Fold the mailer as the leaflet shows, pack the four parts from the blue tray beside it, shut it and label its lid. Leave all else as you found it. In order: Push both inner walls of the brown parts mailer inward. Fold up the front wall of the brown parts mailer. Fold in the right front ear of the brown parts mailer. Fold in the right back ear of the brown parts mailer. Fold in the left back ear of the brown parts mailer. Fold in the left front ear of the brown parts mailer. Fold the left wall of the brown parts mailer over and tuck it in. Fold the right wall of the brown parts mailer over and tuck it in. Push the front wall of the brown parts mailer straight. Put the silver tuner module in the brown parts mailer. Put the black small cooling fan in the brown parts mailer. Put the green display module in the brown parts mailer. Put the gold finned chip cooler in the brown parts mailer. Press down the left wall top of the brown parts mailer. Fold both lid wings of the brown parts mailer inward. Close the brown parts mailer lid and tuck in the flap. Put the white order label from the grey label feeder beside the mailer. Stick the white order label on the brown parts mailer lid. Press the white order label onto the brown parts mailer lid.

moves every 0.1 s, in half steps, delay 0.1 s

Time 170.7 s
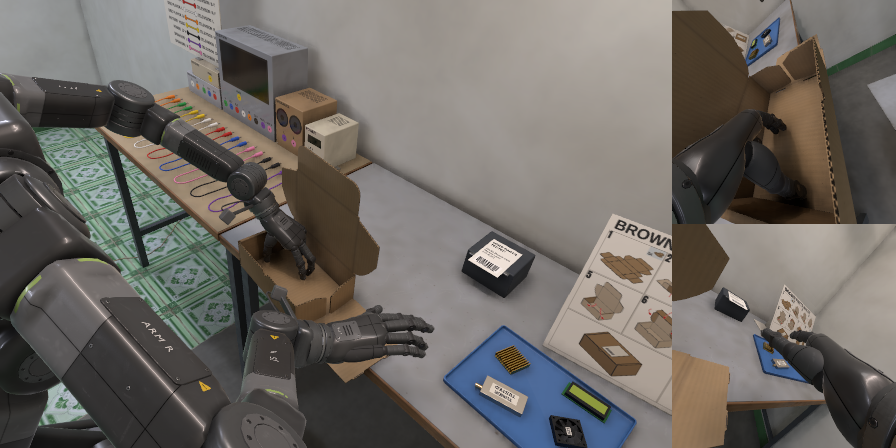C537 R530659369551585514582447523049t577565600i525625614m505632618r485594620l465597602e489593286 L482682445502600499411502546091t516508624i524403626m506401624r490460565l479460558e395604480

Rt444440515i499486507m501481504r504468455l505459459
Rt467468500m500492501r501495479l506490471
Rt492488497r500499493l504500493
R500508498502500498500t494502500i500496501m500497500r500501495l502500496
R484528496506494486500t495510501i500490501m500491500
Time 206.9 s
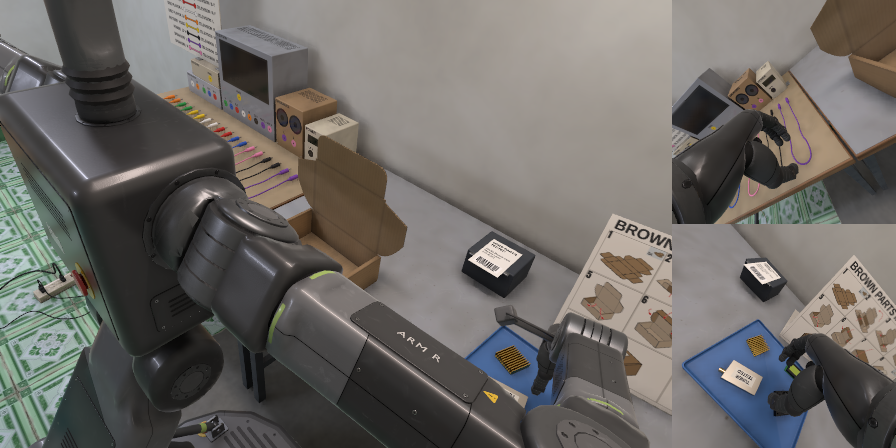C537 R597658361500600500555500584052t515513624i524580625m506581625r490540566l479539559e545579279 L422654493512598512429517432036t516479624i523428625m506427626r490460566l479461560e337563457

R480536508t500497500i500503500m500503500
R462570521t500496500i500504500m500504500
R458584523
R472574517
R484560506
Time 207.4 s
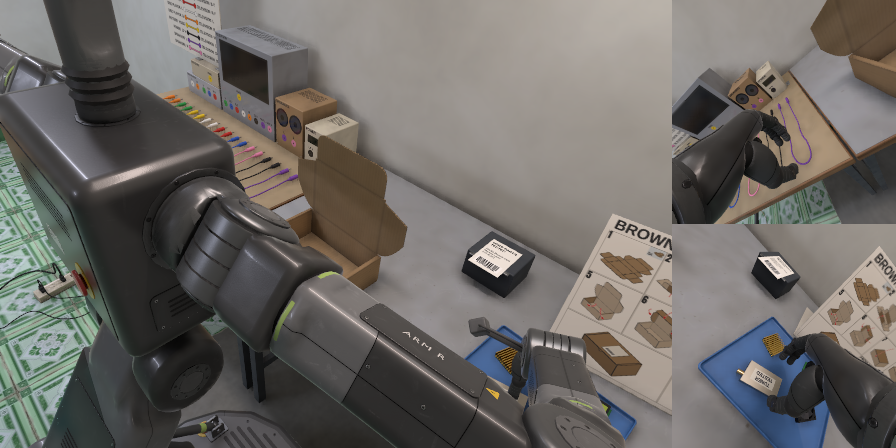C537 R590672365500600500555500584060t515509624i524584625m506584625r490540566l479539559e547585283 L422654493512599512429517432036t516479624i523428625m506427626r490460566l479461560e337563457

R494544502
R498536498
R500532496
R500520496
R502508498
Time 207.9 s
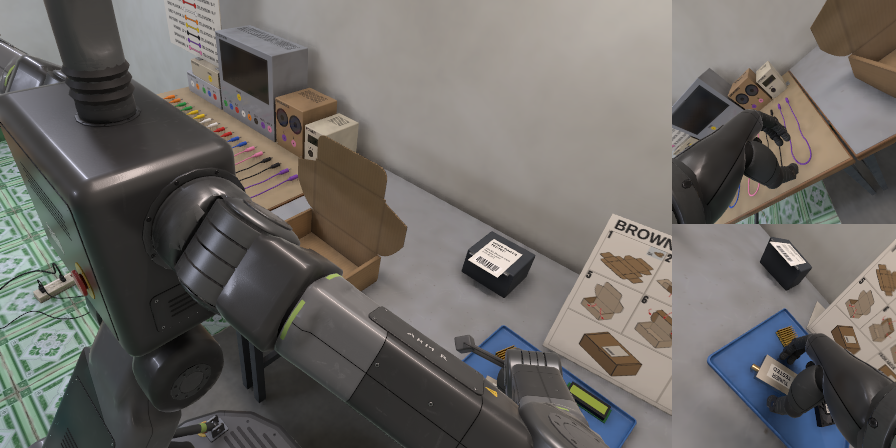C537 R589681366500600500555500584060t515509624i524584625m506584625r490540566l479539559e548589285 L422654493512598512429517432036t516479624i523428625m506427626r490460566l479461560e337563457

hold
hold
Rt500505500i500497500m500498500
Rt500510500i500491500m500492500
Rt500513500i500488500m500488500
Rt500512500i500488500m500489500
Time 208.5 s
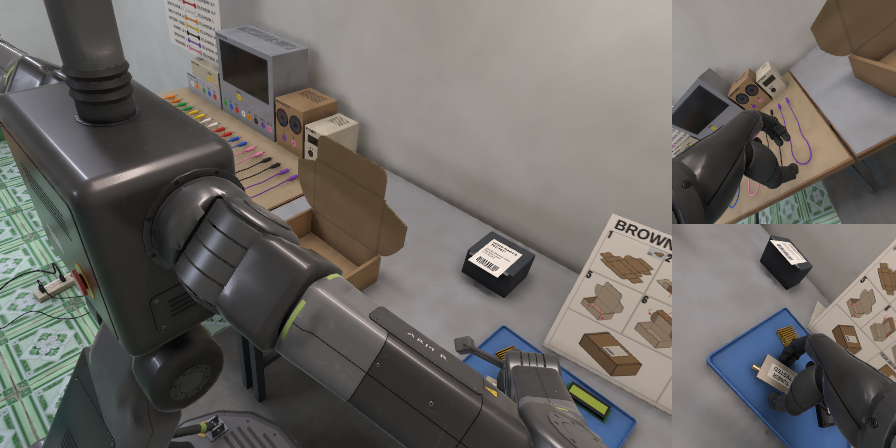C537 R589682366500600500555500584049t515515624i524578625m506580625r490540566l479539559e549589286 L422654493512598512429517432036t516479624i523428625m506427626r490460566l479461560e337563457

Rt500510500i500488500m500489500
Rt500501500i500499500m501500500
Rt501509498i499497499m500498499r500500498l500500499
Rt502518496i499494498m500495498r500500497l500500497
R500502496t502520495i499492498m499492497l501500497
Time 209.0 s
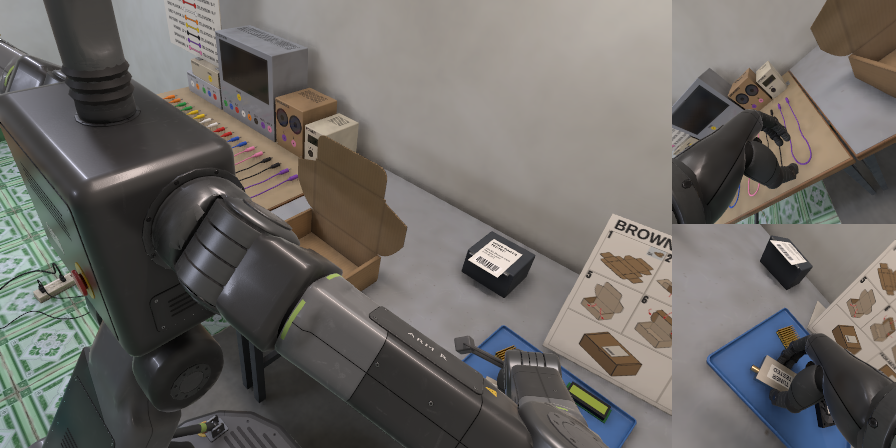C537 R589681366500600500555500584038t515520624i524573625m506573625r490540565l479539559e549589286 L422654493512598512429517432036t516479624i523428625m506427626r490460566l479461560e337563457

Rt501520495i499488497m500490497r500500497
Rr500500497l501501498
Rl500500498
Ri498489498r500500497l500500498
Rl500500498
Rm499490497r500501497l500501498
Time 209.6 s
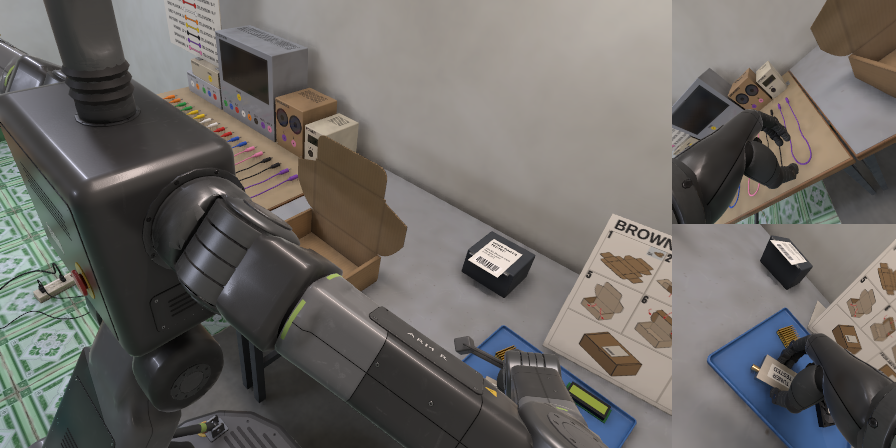C537 R589682366500600500555500583037t515521624i524572625m507573625r490540560l479540555e548589286 L422654493512598512429517432036t516479624i523428625m506427626r490460566l479461560e337563457

hold
hold
Rt502520496r500501499l500501498
hold
hold
R496458496500502500500r500501499
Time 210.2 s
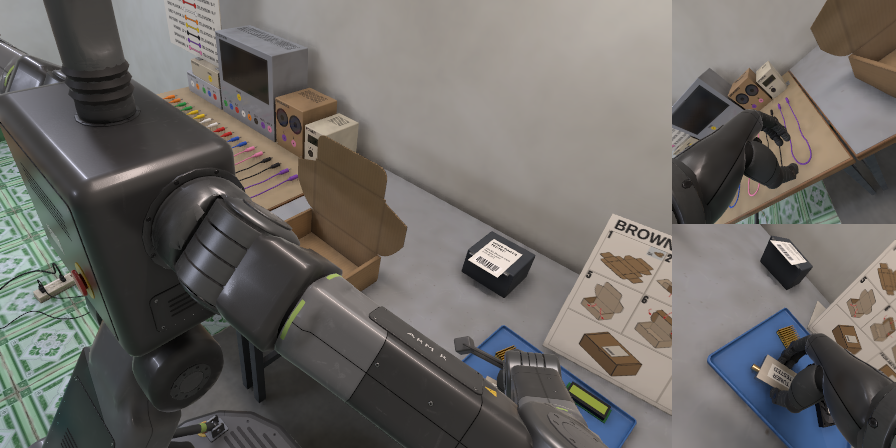C537 R589682366500600500555500584037t515521624i523573625m506573625r490541557l478541551e548589286 L422654493512598512429517432036t516479624i523428625m506427626r490460566l479461560e337563457

R488414496
R482388500502504498500
R472396505500504500500
R456412521500504500500
R441432539500504502500
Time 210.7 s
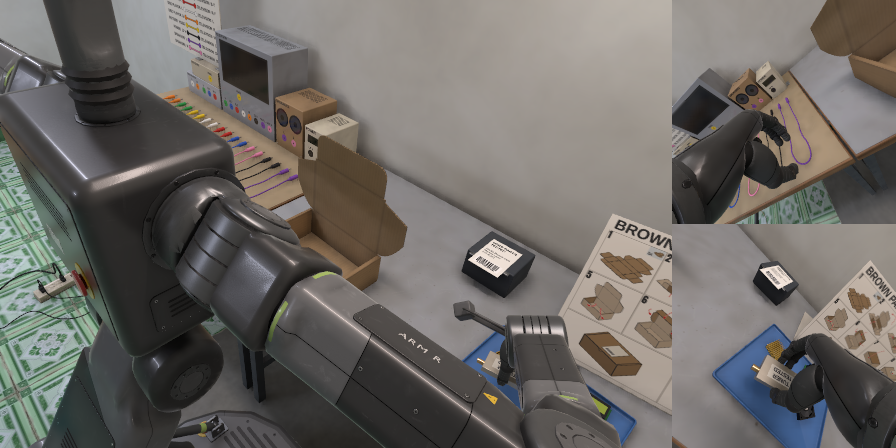C537 R584660366501600500557500582037t515521624i523572625m506573625r490542556l478542551e545581279 L422654493512598512429517432036t516479624i523428625m506427626r490460566l479461560e337563457

R427460556500506502500
R419480564500506500500
R415492568500506500500e535534547
R415494568
R417494568502504500500
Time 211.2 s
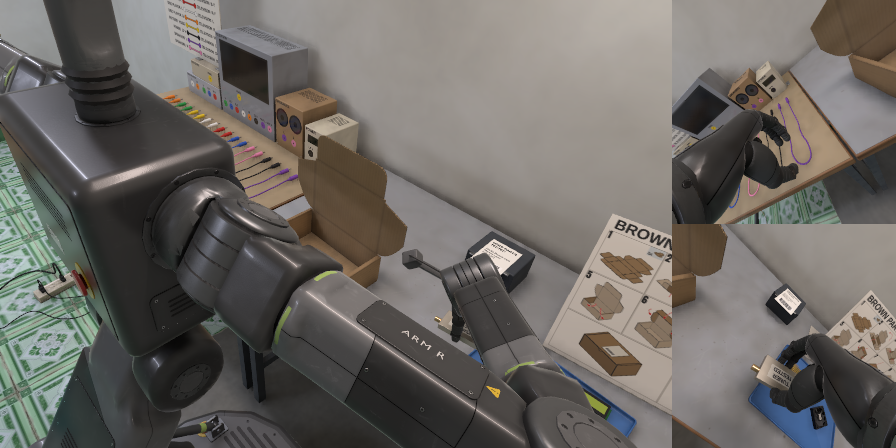C537 R564652382500600500561500579037t515521624i523572625m506573625r490542556l478542551e547583283 L422654493512599512429517432036t516479624i523428625m506427626r490460566l479461560e337563457

R415496566500506502500
R413494568500506502500
R415494568500506500500
R417496570500506500500e529560621
R421498570500506500500e519558632
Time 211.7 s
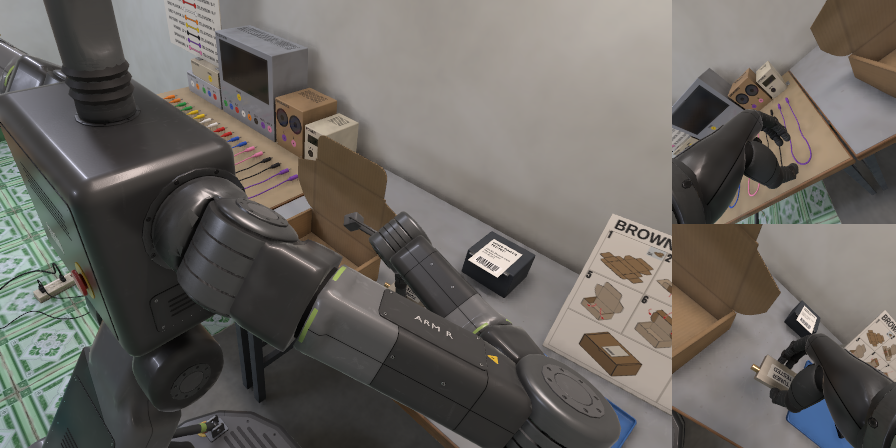C537 R543651400500600500565500576037t515521624i523572625m506573625r490542556l478542551e556596302 L422654493512599512429517432036t516479624i523428625m506427626r490460566l479461560e337563457

R426498576500504500500e509554640
R430502579500506500500e497552644
R436506583500506500500e485546644
R438508585500506500500e473540639
R440510587500506500500e463534633
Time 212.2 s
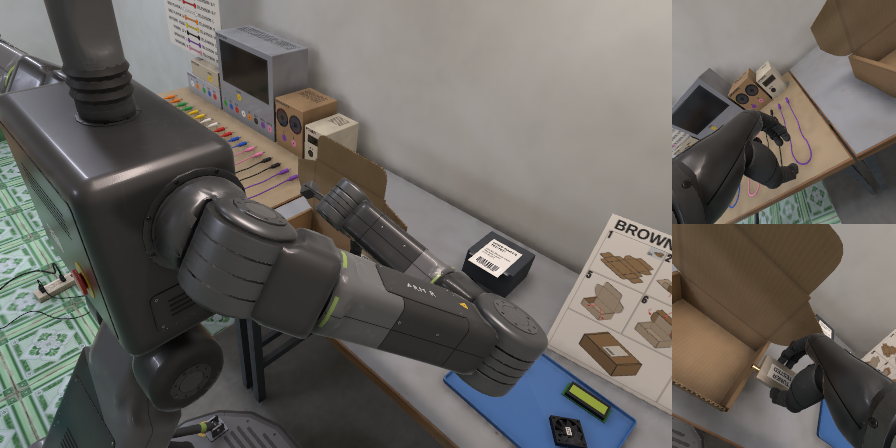C537 R524652421500600500569500572037t515521624i523572625m506573625r490542556l478542551e556609335 L422654493512599512429517432036t516479624i523428625m506427626r490460566l479461560e337563457

R444516585502506500500e456526621
R452540575502506500500
R465566559
R481588532500502500500
R494598510e470536509
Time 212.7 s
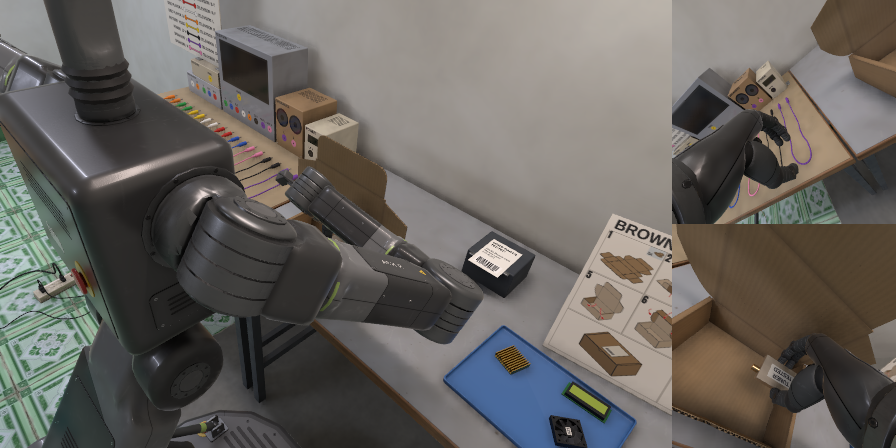C537 R512662440500600500573500569037t515521624i523572625m506573625r490542556l478542551e546617359 L422654493512598512429517432036t516479624i523428625m506427626r490460566l479461560e337563457

R502588498e478528498
R504568496e482522498
R502546496e486518502
R500534496e488514504
R500518496e492506508
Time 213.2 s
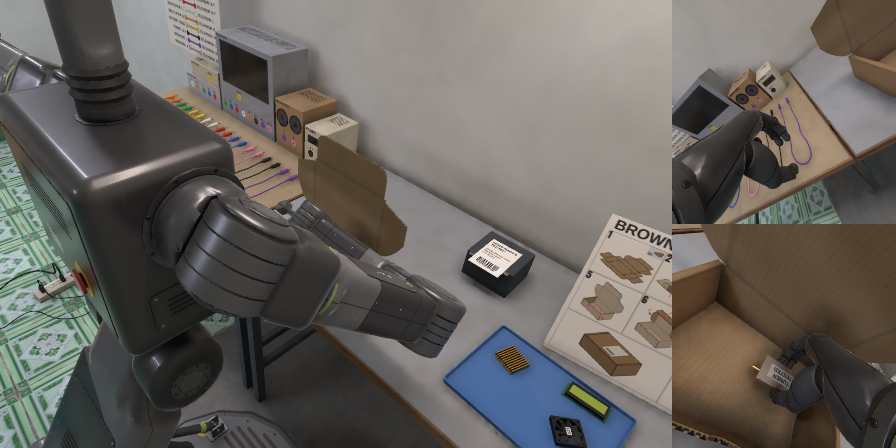C537 R512680441500600500573500569037t515521624i523572625m506573625r490542556l478542551e541624358 L422654493512598512429517432036t516479624i523428625m506427626r490460566l479461560e337563457

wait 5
R500498498
hold
hold
R500498498t500510498i500494499m500495499
Rt499500500i500499500m500499500
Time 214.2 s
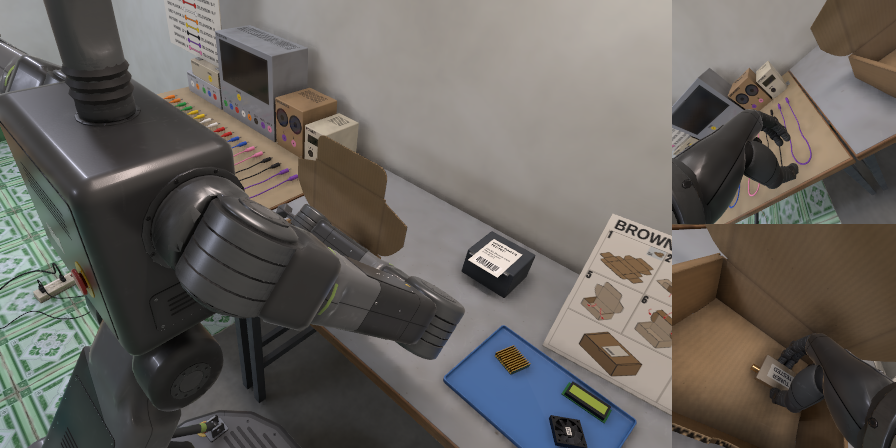C537 R512681441500600500573500569037t515521624i523572625m506573625r490542556l478542551e541625358 L422654493512598512429517432036t516479624i523428625m506427626r490460566l479461560e337563457

Rt500499500i500501500m500501500
Rt500499500i500502500m500502500
Rt501499500i500503500m500503500
Rt500498500i500503500m500503500
Rt500495500i500505500m500505500r500500503l500499503
Rr500499504
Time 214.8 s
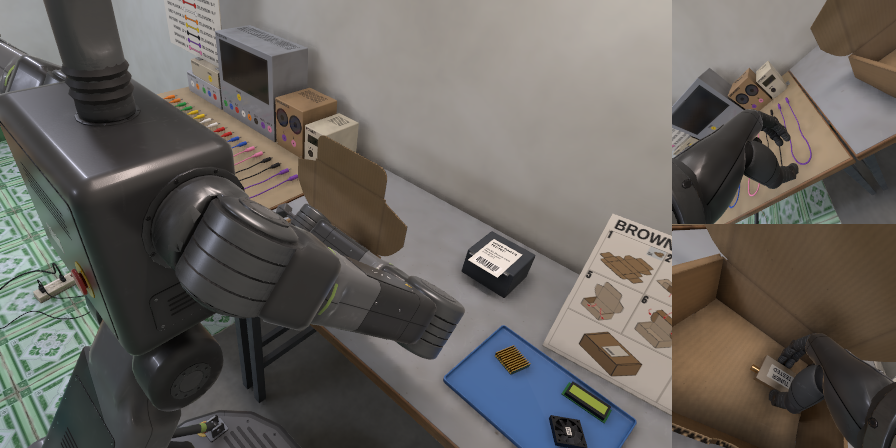C537 R512681441500600500573500569046t515516625i524577625m506577625r490542557l478541551e541625358 L422654493512598512429517432036t516479624i523428625m506427626r490460566l479461560e337563457

Rt500497500r500497505l501498506
Rr500499505
Rr500500504l500500503
Rr500501503l500500502
R500476496r500500502l500500502
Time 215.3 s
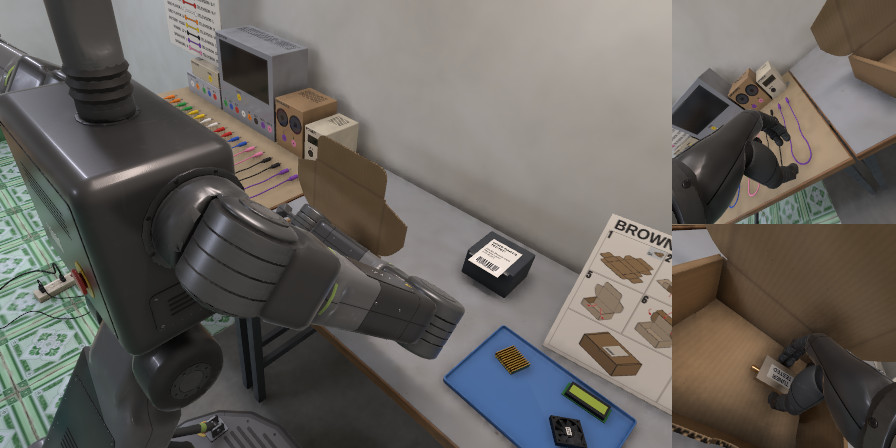C537 R512681441500600500573500569052t515513625i524579625m506580625r490541564l478540557e541625358 L422654493512598512429517432036t516479624i523428625m506427626r490460566l479461560e337563457

R500432496r500500502
R502398492
R506390484e522458518
R515404466e530458499
R533422443e537462469
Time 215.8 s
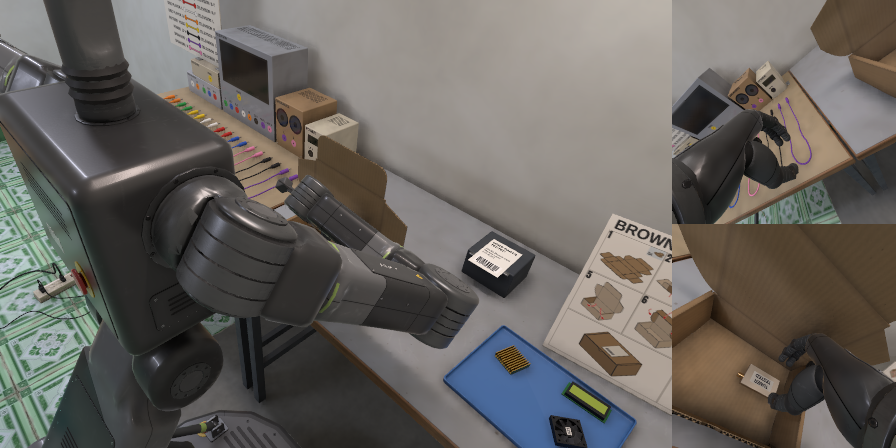C537 R512661439500600500573500569052t515513625i524580625m506580625r490541566l479539559e545619359 L422654493512598512429517432036t516479624i523428625m506427626r490460566l479461560e337563457

R546448421500498500500e539470437
R556468409e538472413
R558484405e532472401
R564490405e526468393
R570494413498498500500e518462392
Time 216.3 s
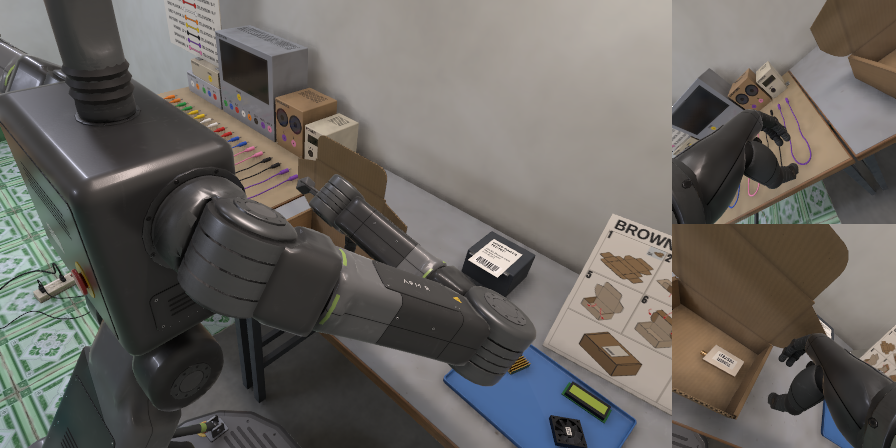C537 R527651417500600501572499569052t515513625i524580625m506580625r490541566l479539559e557609333 L422654493512598512429517432036t516479624i523428625m506427626r490460566l479461560e337563457

R578496420e510456392
R585500428e502454398
R593504436e496454406
R597508442
R601506444502498500500
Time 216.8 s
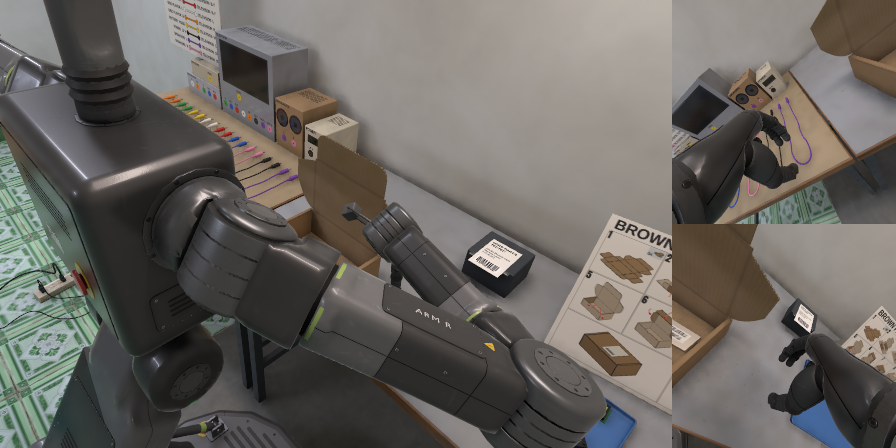C537 R550651399500600500571500570052t515513625i524580625m506580625r490541566l479539559e556596305 L422654493512598512429517432036t516479624i523428625m506427626r490460566l479461560e337563457

R599508446
R599508444
R597508446500500500500
R597506446
R599506446
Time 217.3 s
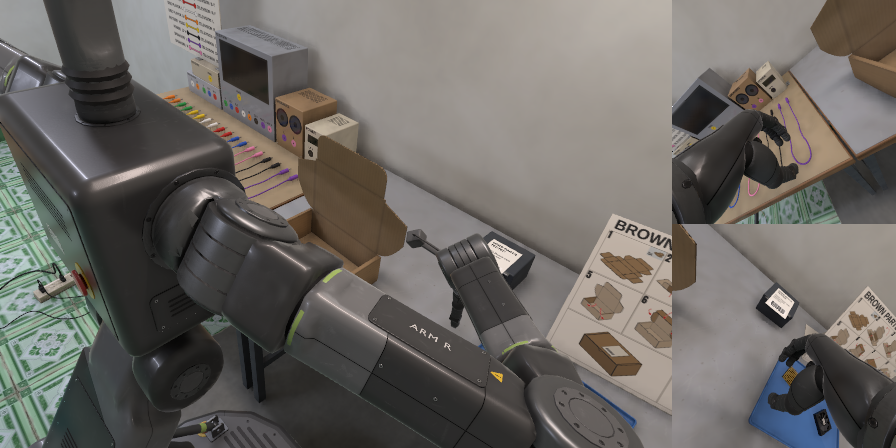C537 R575653387500600500571500571052t515513625i524580625m506580625r490541566l479539559e552588290 L422654493512598512429517432036t516479624i523428625m506427626r490460566l479461560e337563457

R599508444500498500500
R597508446
R599508446
R599508446
R599508444
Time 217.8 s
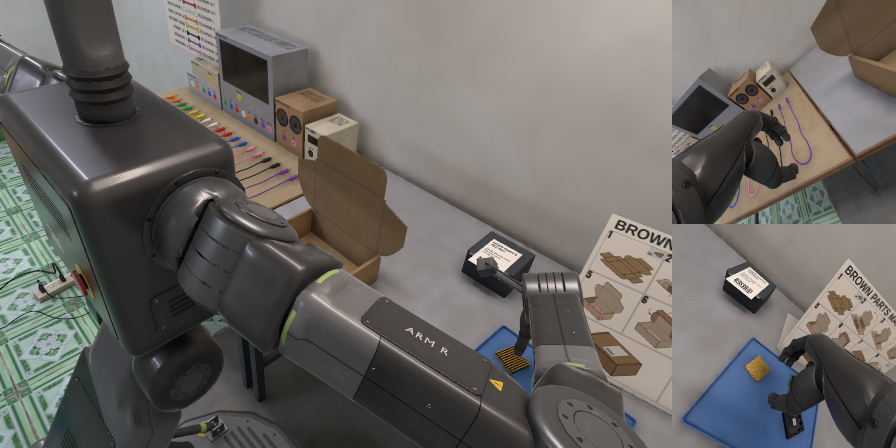C537 R598655375499600500570500571052t515513625i524580625m506580625r490541566l479539559e550585287 L422654493512598512429517432036t516479624i523428625m506427626r490460566l479461560e337563457

R599508444500498498500e512504520
R597508446e515508526
R597506446e519512534
R597508446
R577506456
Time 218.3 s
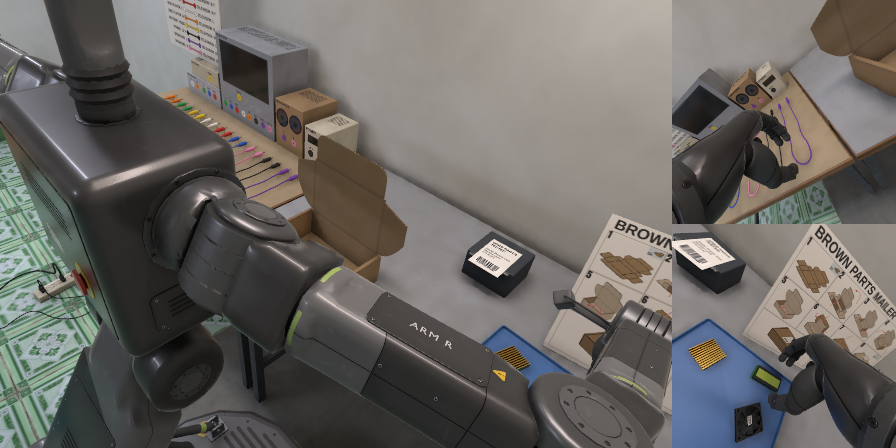C537 R624657361500600500569500572052t515513625i524580625m506580625r490541566l479539559e552586291 L422654493512598512429517432036t516479624i523428625m506427626r490460566l479461560e337563457

R537506475
hold
R500498496
hold
R494506494500492500500t500495500i500506500m500506500
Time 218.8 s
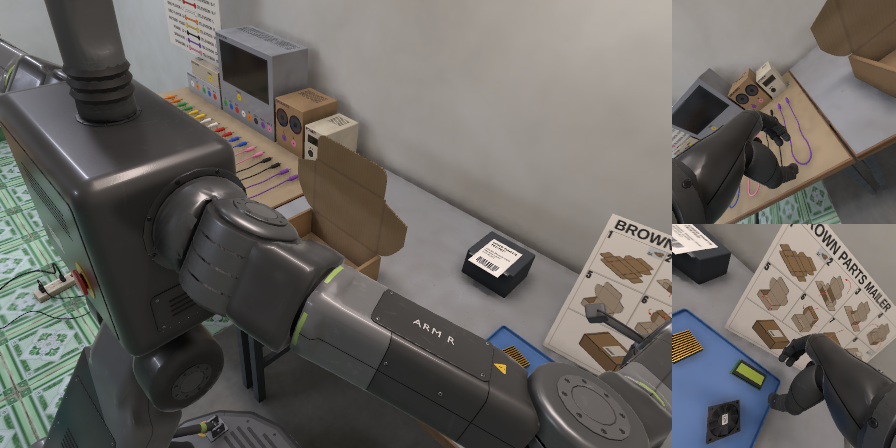C537 R631657358500600500569500572052t515513625i524580625m506580625r490541566l479539559e554589295 L422654493512598512429517432036t516479624i523428625m506427626r490460566l479461560e337563457

R480520486500478500500t500493500i500508500m500507500
R468528481500468500500m500506500
R464530479502466500500
R462528481502466500500
R464528479500466500500
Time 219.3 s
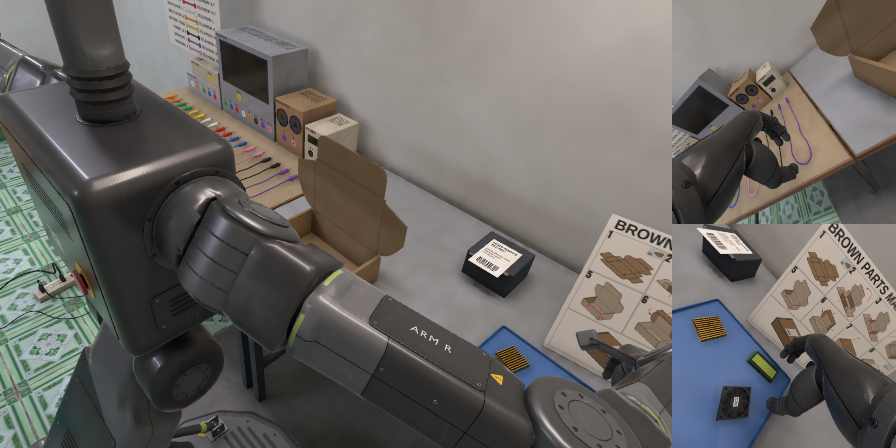C537 R624663354500600500550499587066t515507625i524587625m506587625r490541566l479539559e552590292 L422654493512598512429517432036t516479624i523428625m506427626r490460566l479461560e337563457

R464530481500464500500
R464532481500464500500
R464536481500466502500
R468542481500470502500
R476546486500476500500
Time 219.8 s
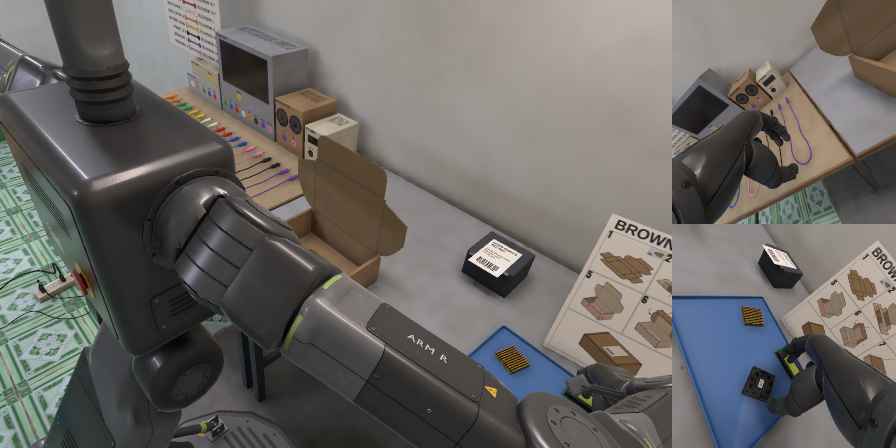C537 R615671350500600500524500597066t515506625i524587625m506587625r490541566l479539559e550593290 L422654493512598512429517432036t516479624i523428625m506427626r490460566l479461560e337563457

R486544490500486500500
R496538494
R500534496
R500526498
hold
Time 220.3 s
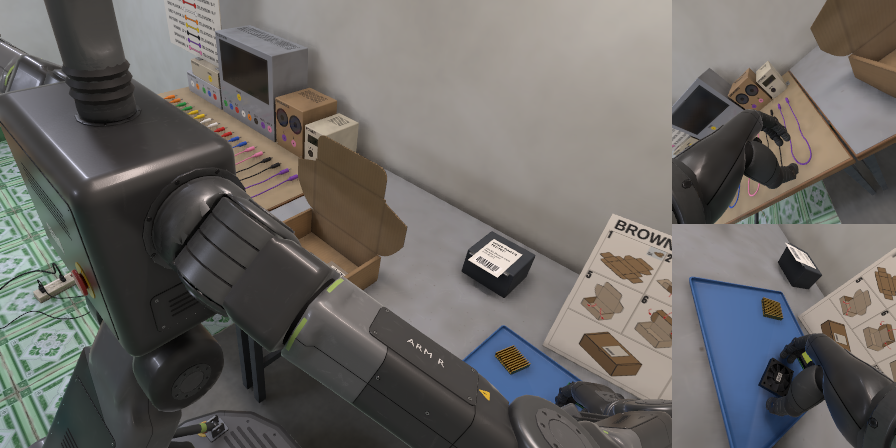C537 R613681349500600500515500599066t515506625i524587625m506587625r490541566l479539559e550599293 L422654493512599512429517432036t516479624i523428625m506427626r490460566l479461560e337563457

hold
hold
Rt500505500i500495500m500494500
Rt500511500i500489500m500489500
Rt500511500i500488500m500488500
Rt500511500i500488500m500488500
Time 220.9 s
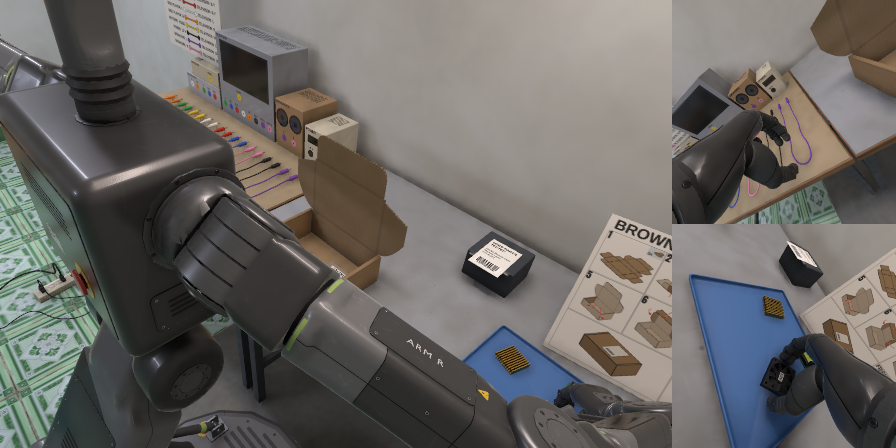C537 R613681349500600500516500599056t515511625i524582626m506582625r490541566l479539559e550599293 L422654493512598512429517432036t516479624i523428625m506427626r490460566l479461560e337563457

Rt500499500i500496500m500499500
R500502496t501507499i500498499m500498499r500500499
Rt501517497i499496499m500496498r500500497l500500497
Rt502522496i499493499m500492498l501500497
Rt501519497i499491499m500491498r500500497
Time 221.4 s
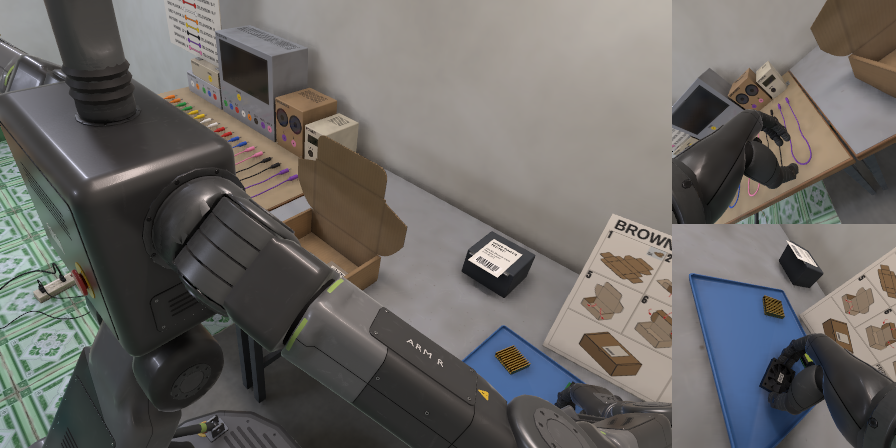C537 R613681349500600500516500599046t515515624i524576625m506576625r490541565l478539558e550599293 L422654493512598512429517432036t516479624i523428625m506427626r490460566l479461560e337563457

R500500498t501520496i499488498m500488497r499500497l501501498
Rl500500498
Rr500500497l500500498
Rt501521496l500500498
Rr500501497l500501498
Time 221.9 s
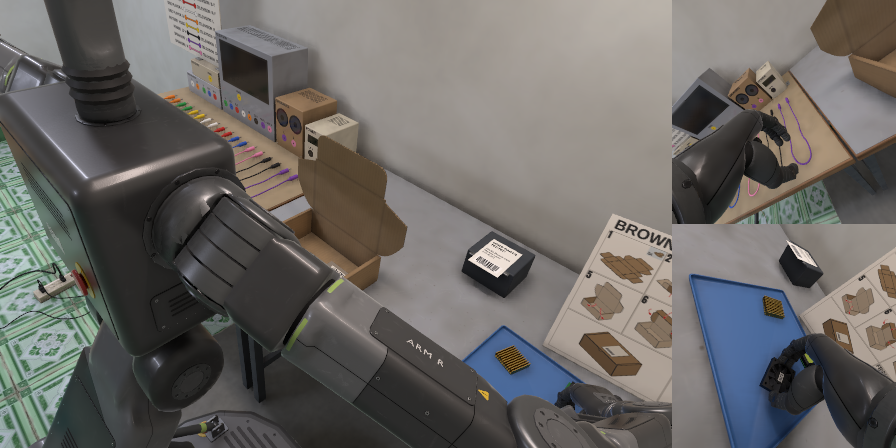C537 R613681349500600500516500599045t515516624i524576625m507576625r490540560l479540554e550599293 L422654493512598512429517432036t516479624i523428625m506427626r490460566l479461560e337563457

hold
hold
Rr500501498l500501498
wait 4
R500502496
hold
R500502498
R500502498
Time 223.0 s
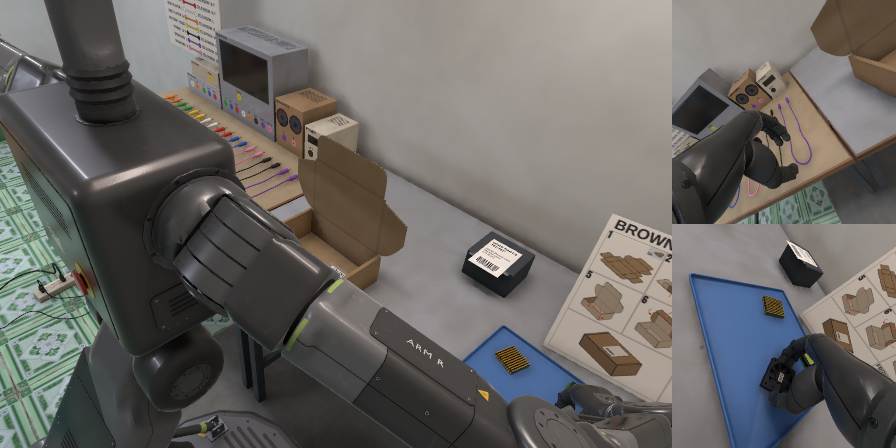C537 R613681349500600500516500599045t515516624i524576625m507576625r490542556l478542551e550599293 L422654493512598512429517432036t516479624i523428625m506427626r490460566l479461560e337563457

hold
R498494498
R494458496500504500500e500464478
R490416494500506500500e493436458
R482392496500510500500
R470394507502510500500
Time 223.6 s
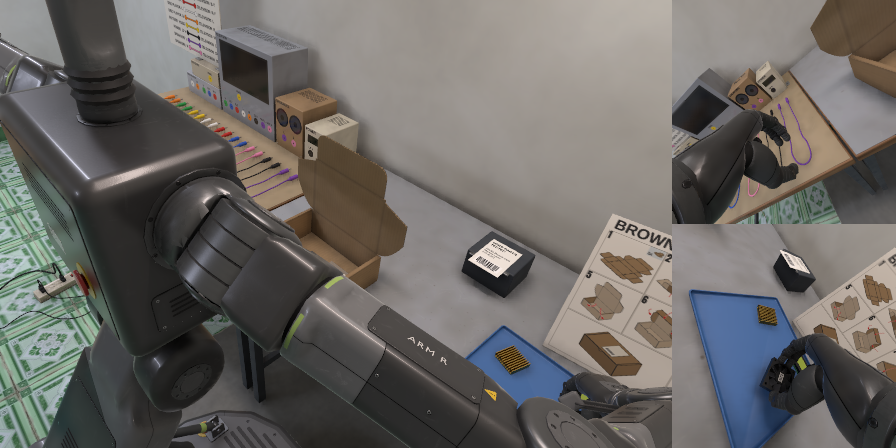C537 R611668349500600500520500598045t515516624i524576625m507576625r490542556l478542551e549589286 L422654493512599512429517432036t516479624i523428625m506427626r490460566l479461560e337563457

R452412523502512500500
R437436541500512502500
R421464556500512502500
R417484564502512502500
R411494566502512502500
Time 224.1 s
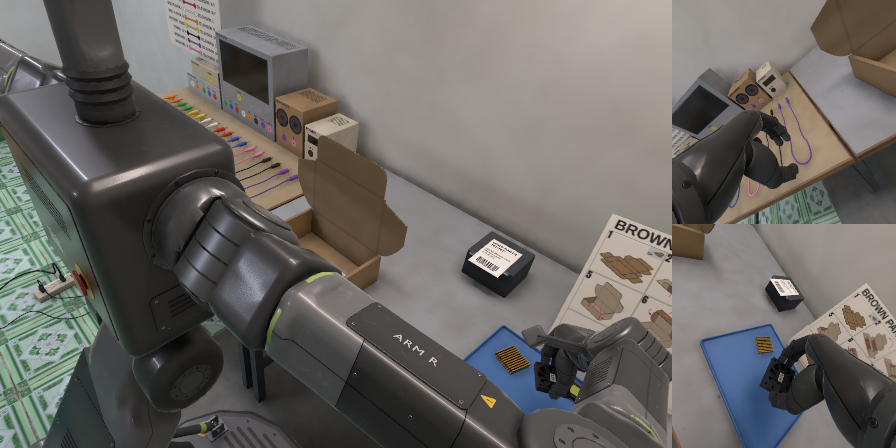C537 R594653360500600500530500595045t515516624i524576625m507576625r490542556l478542551e544579278 L422654493512598512429517432036t516479624i523428625m506427626r490460566l479461560e337563457

R413496566502512502500
R411496566500512500500
R413498566500510500500
R413496568502512500500
R415496566502512502500t503521496m499489497r499501500
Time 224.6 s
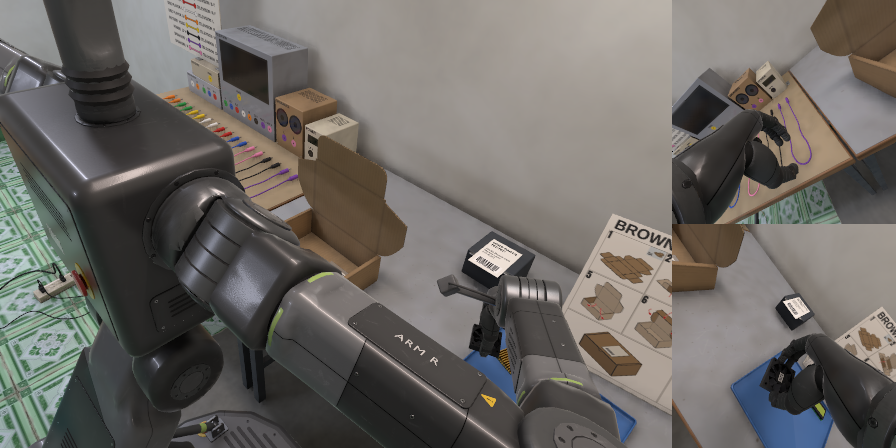C537 R573652376500600500538500593045t515516624i524576625m507576625r490542556l478542551e545580279 L422654493512598512429517432036t516479624i523428625m506427626r490460566l479461560e337563457

R415496566500512502500
R415496566500512500500e533552563
R413496568500512500500
R413494566500512500500
R411496568500512500500
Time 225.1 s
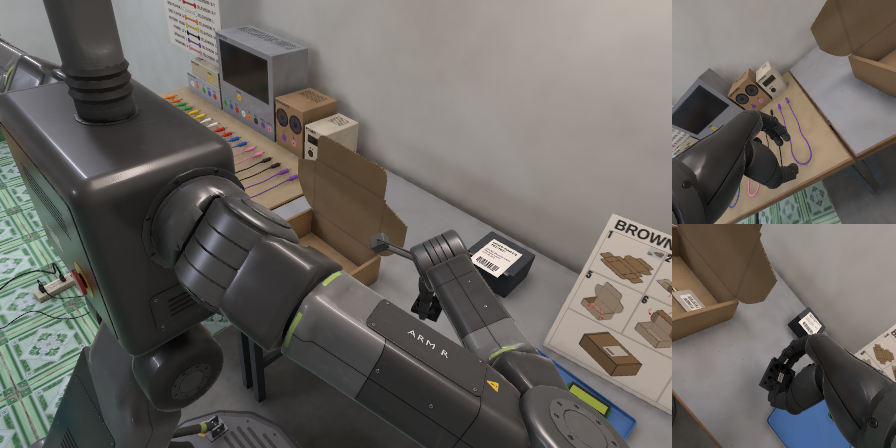C537 R551651394500600500547500588045t516516624i524576625m506575625r489543556l478542551e551591290 L422654493512599512429517432036t516479624i523428625m506427626r490460566l479461560e337563457

R413496568502512500500t500521496
R417498572500512500500
R422500574500512500500e505570642
R426502578500512500500e495562650
R428504582500512500500e481556650
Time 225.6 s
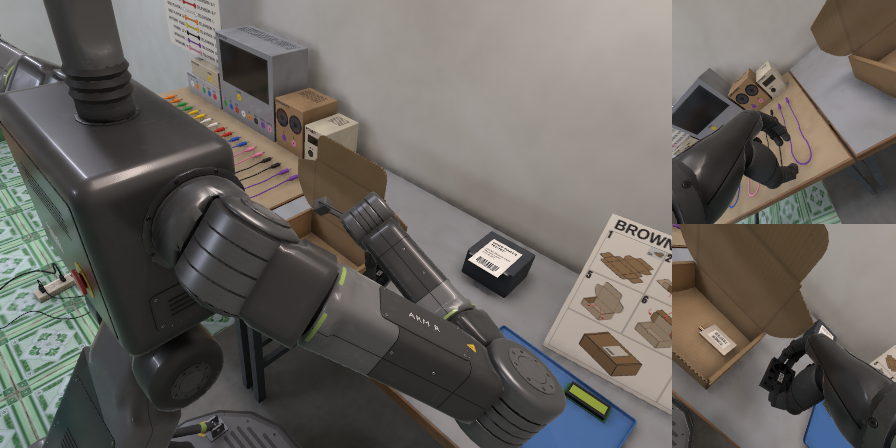C537 R529650413500600500557500582045t515516624i524576625m506576625r489543556l478542551e555609318 L422654493512599512429517432036t516479624i523428625m506427626r490460566l479461560e337563457

R430506583500512500500e469548649
R432506583500512500500e459536641
R430508585500512500500e449530637
R432506585500512500500e441522629
R432506583500512500500e434516621
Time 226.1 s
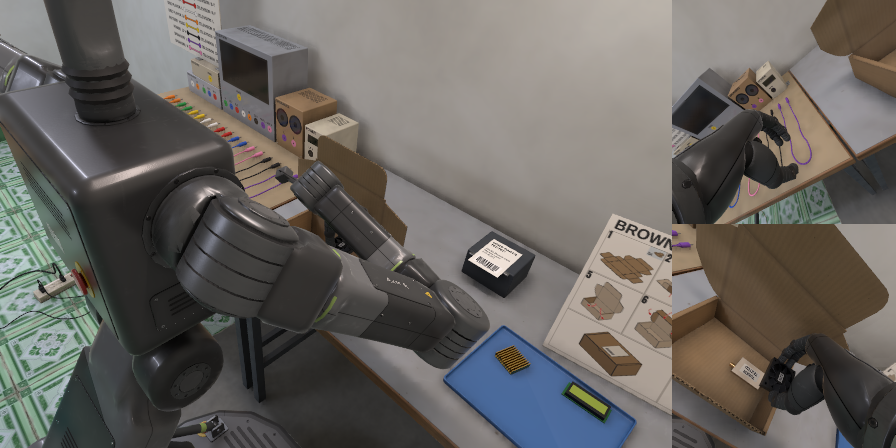C537 R511652435500600500566500576045t515516624i524576625m506576625r489543556l478542551e547621352 L422654493512599512429517432036t516479624i523428625m506427626r490460566l479461560e337563457

R434510583502512500500e428510612
R442534573502510500500e430512587
R455560559502508500500
R475588535500506500500
R492600514
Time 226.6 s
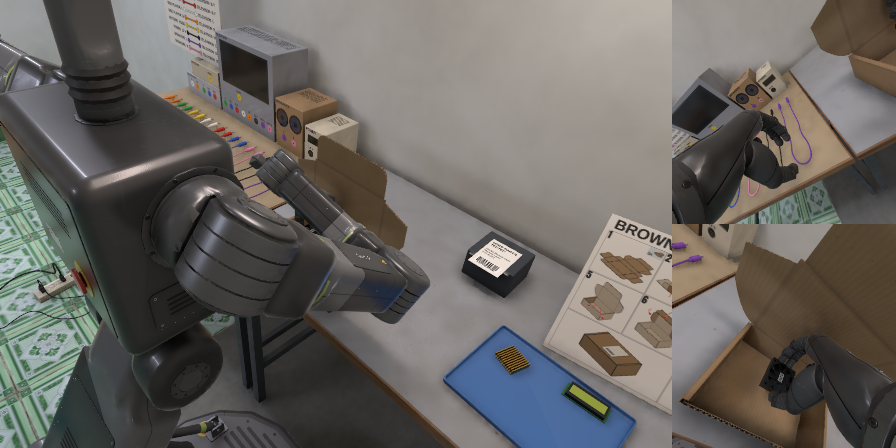C537 R496663455500600499573501569045t515516624i524576625m506576625r489543556l478542551e529626375 L422654493512598512429517432036t516479624i523428625m506427626r490460566l479461560e337563457

R502592500502500500500
R504570496e484516494
R504550496e490508500
R502536496
R500520496
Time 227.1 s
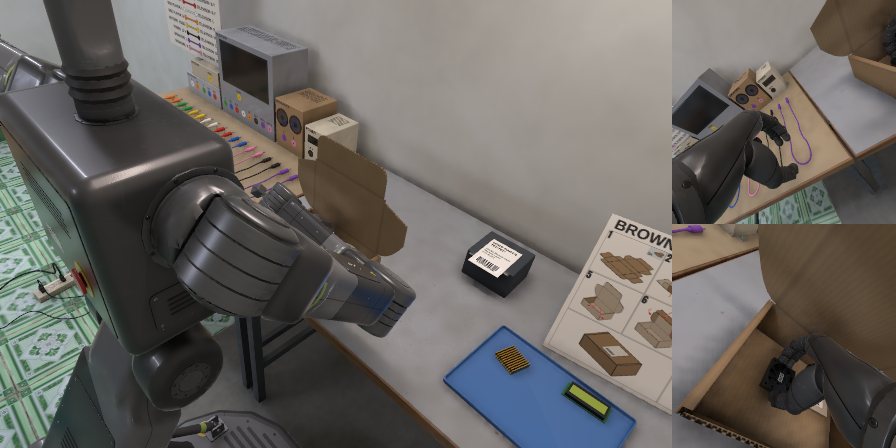C537 R496680455500600500573500569045t515516624i524576625m506576625r489543556l478542551e526631372 L422654493512598512429517432036t516479624i523428625m506427626r490460566l479461560e337563457

hold
hold
hold
Rt500521496
R500498496
hold
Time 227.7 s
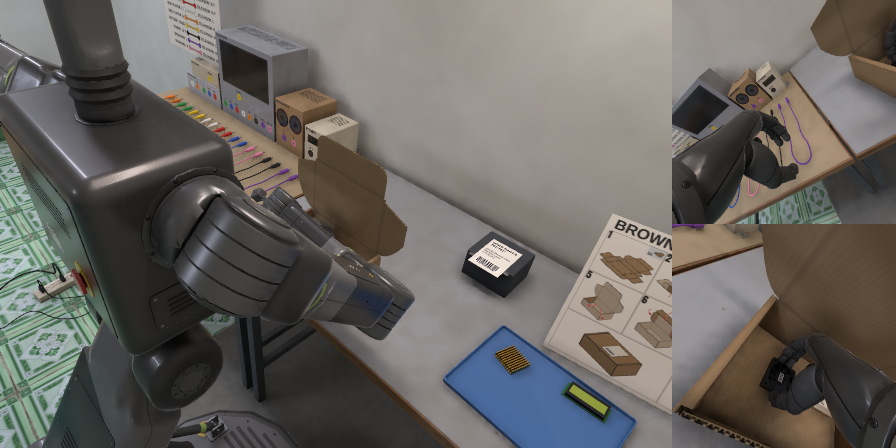C537 R496682455500600500573500569045t515516624i524576625m506576625r489543556l478542551e525632371 L422654493512598512429517432036t516479624i523428625m506427626r490460566l479461560e337563457

hold
R500498498
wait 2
Rt500511499i500495500m500494499
Rt501500500i500499500m500499500
Rt500499500i500501500m500501500
Rt500499500i500502500m500502500
Rt500499500i500503500m500502500
Rt500498500i500503500m500503500
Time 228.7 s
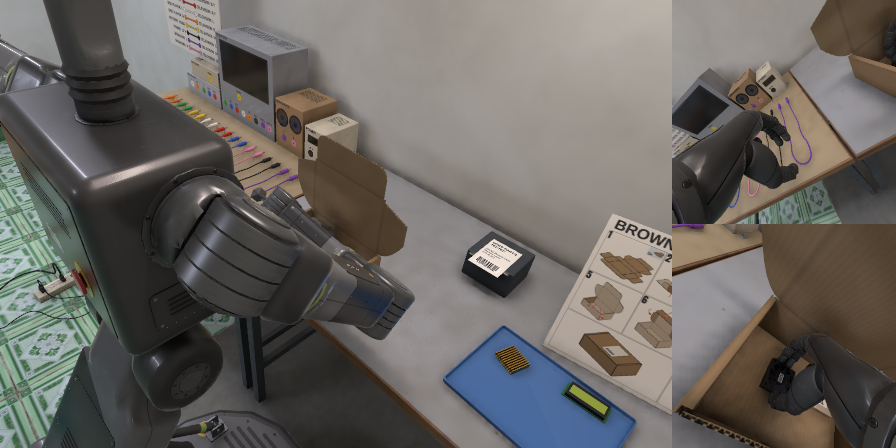C537 R496681455500600500573500569049t515514624i524577626m506577626r489543556l478542551e525631371 L422654493512598512429517432036t516479624i523428625m506427626r490460566l479461560e337563457

Rt500493500i500508500m500508500r500499502l500499503
Rt500494500r500498506
Rr500499505l501498506
Rl501499504
Rr500500502l500500503
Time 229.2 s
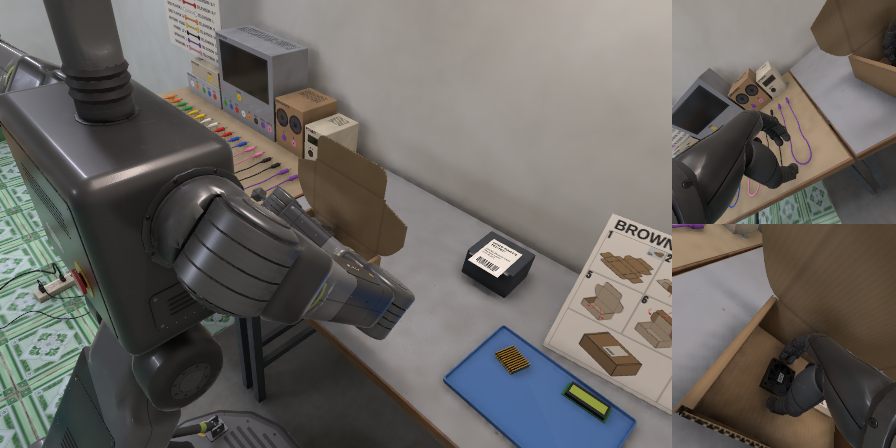C537 R496681455500600500573500569064t514507625i524586626m506586626r490541561l478540556e525631371 L422654493512598512429517432036t516479624i523428625m506427626r490460566l479461560e337563457

Rr500500502l500500502
R500474496
R500432496r500500502
R504398492500502500500l501500501e513468528
R508390484500504500500r500500502e517464528
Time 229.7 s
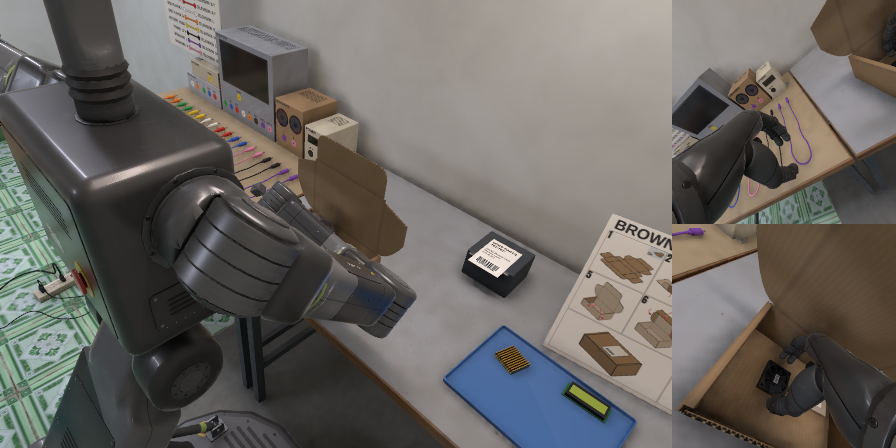C537 R496675455500600500573500569064t515507624i524586626m506586626r490541564l478540558e526630372 L422654493512598512429517432036t516479624i523428625m506427626r490460566l479461560e337563457

R519404468500510500500l501500501e520470514
R539424443500518500500r500499501
R554450423498524500500
R564474413498528500500
R568488409500530500500e533504443
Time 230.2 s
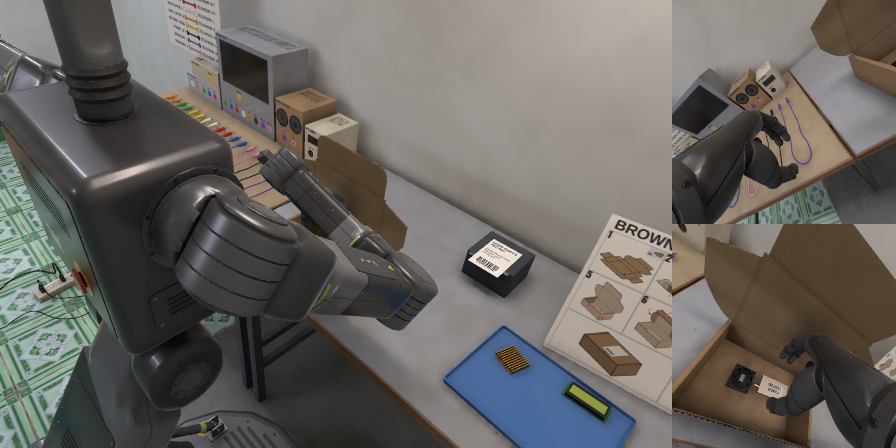C537 R503654445500600501580500560064t515507624i524586626m506586626r490540566l479539559e534625370 L422654493512598512429517432036t516479624i523428625m506427626r490460566l479461560e337563457

R570494407500530500500e543488441
R568494407498530500500e561454445
R568492407498530500500e567434447
R572492408498532500500e559438441
R574496412498532500500e545454433
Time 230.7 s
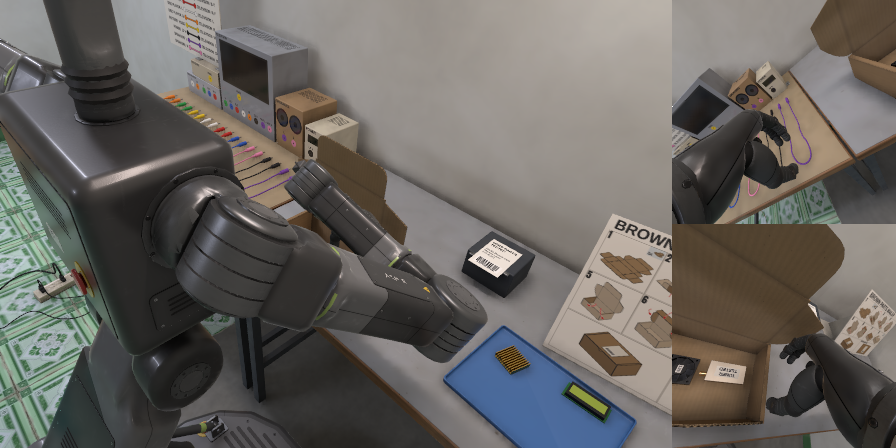C537 R521651423500600501593500537064t515507624i524586626m506586626r490540566l479539559e548618352 L422654493512598512429517432036t516479624i523428625m506427626r490460566l479461560e337563457

R580498418500532500500e537452431
R586502424500530500500e527458427
R593504432498530500500e517468430
R595506440498530500500e509478438
R599508442500532500500e505480444
